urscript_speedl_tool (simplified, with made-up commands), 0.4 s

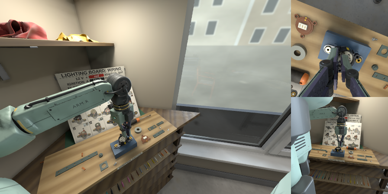R -95 366 328, 0 100 0, -57 0 -82, 4. Base. Camera 484, 0 47 88, 100 0 0

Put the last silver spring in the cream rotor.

speedl(in_tool([0.004, -0.001, 0.026, 0.04, -0.02, 0.00]), a=5)
rq_move(246)
set_base([0.000, 0.000, 0.000])
